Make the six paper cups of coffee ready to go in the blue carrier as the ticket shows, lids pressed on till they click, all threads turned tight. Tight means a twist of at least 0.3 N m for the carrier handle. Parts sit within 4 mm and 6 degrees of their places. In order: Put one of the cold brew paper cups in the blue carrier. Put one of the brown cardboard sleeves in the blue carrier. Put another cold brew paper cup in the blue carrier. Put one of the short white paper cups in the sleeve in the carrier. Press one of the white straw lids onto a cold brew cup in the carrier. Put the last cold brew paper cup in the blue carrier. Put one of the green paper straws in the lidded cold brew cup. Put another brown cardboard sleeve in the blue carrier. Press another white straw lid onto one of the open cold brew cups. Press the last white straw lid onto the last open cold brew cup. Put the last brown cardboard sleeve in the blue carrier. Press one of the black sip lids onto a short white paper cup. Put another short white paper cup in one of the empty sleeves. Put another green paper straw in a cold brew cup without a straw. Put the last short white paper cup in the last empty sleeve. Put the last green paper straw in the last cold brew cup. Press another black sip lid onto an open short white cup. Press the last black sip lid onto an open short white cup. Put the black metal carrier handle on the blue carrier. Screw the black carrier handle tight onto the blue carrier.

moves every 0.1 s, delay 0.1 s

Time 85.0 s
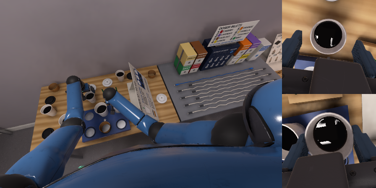C560 R456699350493596529597500524080e522645284 L397707374494597524597500524094e427634286 E486560

hold
R501499499
hold
R501503499 L501504499
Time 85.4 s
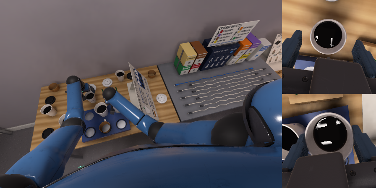C560 R455698351493596529597500524080e522645284 L397707374494597524597500524094e427634286 E486560

R501511498 L501511499
R501518497 L501517500
R500520498 L501520500501501500500
R500517499 L501518500
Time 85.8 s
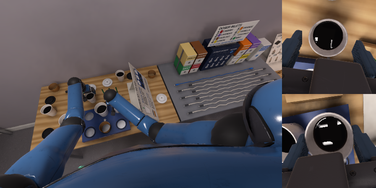C560 R456703350493596529597500524080e522645283 L397712374494597524597500524094e427633287 E486560

R500511500 L500513499
R500506499500500500514 L500507499500500500475
R500502499
R501500499 L500500500
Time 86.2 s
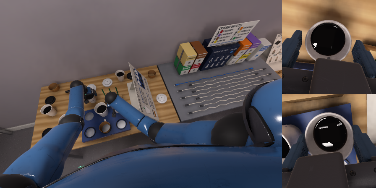C560 R456709350493596529597500524080e522645283 L397718373494597524597500524094e426632289 E486560

hold
hold
hold
R500495500
